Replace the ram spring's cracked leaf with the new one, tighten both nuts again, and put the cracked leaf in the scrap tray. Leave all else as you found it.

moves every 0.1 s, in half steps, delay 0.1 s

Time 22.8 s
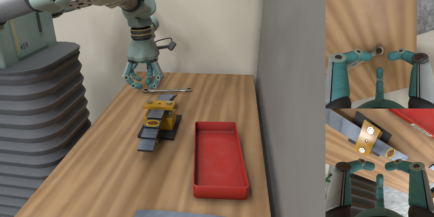C526 R485594469502600499480499402027t500479633i518511632m482511632e459512406 L477624561491600500400491500040t500528633i524486632m476486632e444536612

hold
R497500505
hold
hold
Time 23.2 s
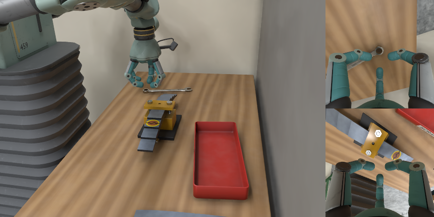C526 R485595473500600500480500402027t500479633i518511632m482511632e460514410 L477624561491600500400491500040t500528633i524486632m476486632e444536612

hold
L497514498
L495532497
L493550496
L492554497
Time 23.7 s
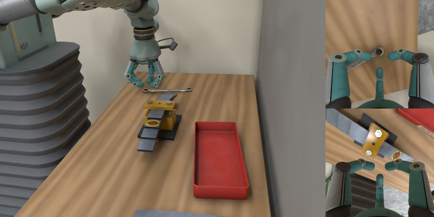C526 R485595473501600500480500402027t500479633i518511632m482511632e460514410 L477626561491600500400491500040t500528633i524486632m476486632e445537612

L494542498
L497524498
L498508499
hold
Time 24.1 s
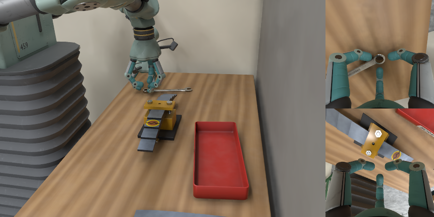C526 R485595473501600500480500402027t500479633i518511632m482511632e460514410 L476634560491600500400491499040t500528633i524486632m476486632e447540610

hold
hold
L497498498
L497502498
L497504498
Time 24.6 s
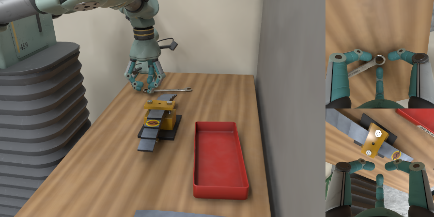C526 R485594473501600500480500402027t500479633i518511632m482511632e460514410 L476635560491600500400491499040t500528633i524486632m476486632e447540610

L498506499
L498506499
L498506499
L498496499
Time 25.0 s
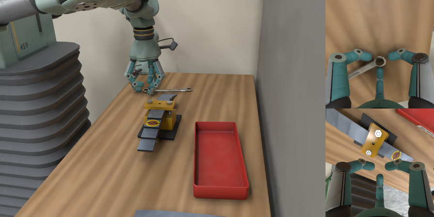C526 R485594473501600500480500402027t500479633i518511632m482511632e460514410 L476636560492600500400492500040t500528633i524486632m476486632e447541610

Li500500501
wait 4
L497498498t500498500i499500500m501500500
L495502497t500498499i498501499m502501499
L496504495t500495498i494503497m506503497
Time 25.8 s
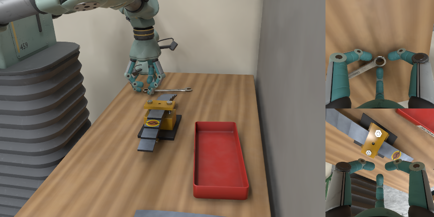C526 R485595473501600500480500402027t500479633i518511632m482511632e460514410 L476636560492600500400492500040t500528633i524486633m476486632e447541610

L495504497t500491496i488507494m512507494
Lt500486493i483510489m517510489
L497498498500502500500t500486493i483510489m517510489
Lt500487494i484509490
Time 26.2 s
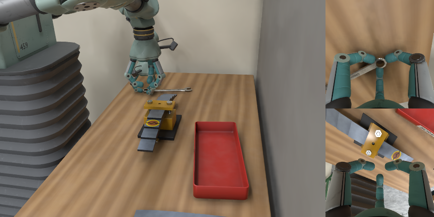C526 R485595473501600500480500402027t500479633i518511632m482511632e460514410 L476637560491600500400491499024t500521630i517491629m483490629e448541610

Lm516509490
Lt500488493
L498498499
Li484510488
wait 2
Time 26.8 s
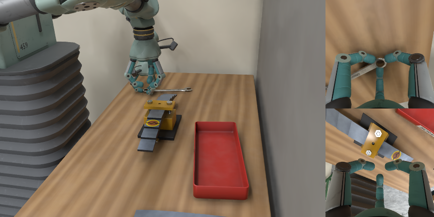C526 R485595473501600500480500402027t500479633i518511632m482511632e460514410 L476637560492600500400492500023t500520631i516490630m483490630e448541610

R499498497 L497490501
R504496498 L496478499
R507496497 L497462498
R510496499 L497448498
R511496498 L499436497500498500500
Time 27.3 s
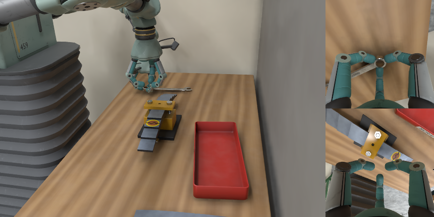C526 R487594473500600500480500402027t500479633i518511632m482511632e460514410 L476633560491600500400491500023t500520630i516490630m483490630e447540610

R511496498 L502428497500496500500m517510487
R512496496 L505428492501488498500
R513496499 L510432488503480499500
R513496499 L519442482504470498500
